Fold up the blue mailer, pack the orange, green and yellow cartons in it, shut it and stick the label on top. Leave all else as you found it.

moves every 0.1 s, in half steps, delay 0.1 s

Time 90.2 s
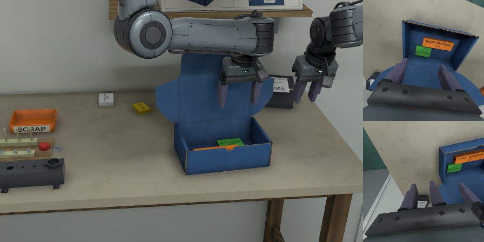C528 R581641547493594534402500479032e635546469 L539647552496598517402500479079e481579492

R500542500e500542500 L500544500e499542498
R500538500e502538499 L500536500e499540503
R500526500e502526499 L500524500e497530503
R500508500e502510499
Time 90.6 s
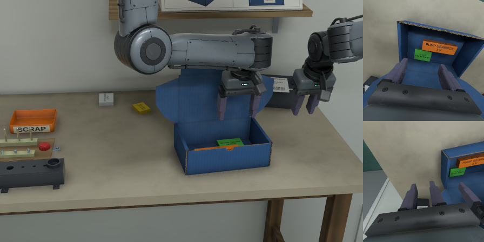C528 R581650547493594534402500479032e635555469 L539656552496599517402500479079e481587492

hold
hold
L500500500
hold
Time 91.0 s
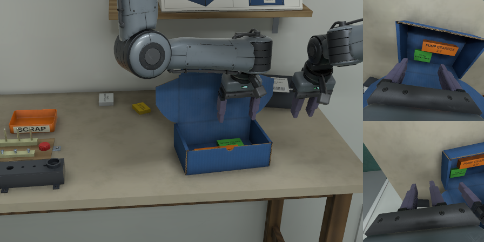C528 R581651547493594534402500479032e635556469 L539658552496599517402500479079e481589492

L480500496502498499478
L439502482503496501500
L405502470503496501500
L394502469503494501500
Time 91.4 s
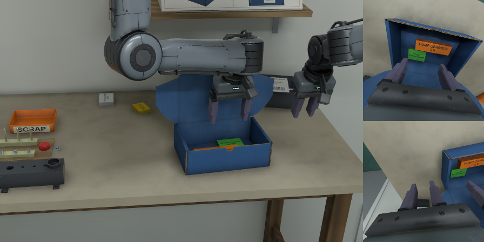C528 R581651547493594534402500479032e635556469 L530658550496598518403500478079e476588489

L395502471503494501500
L396502470503494501500
L396504474503494501500
L395506482503496501500
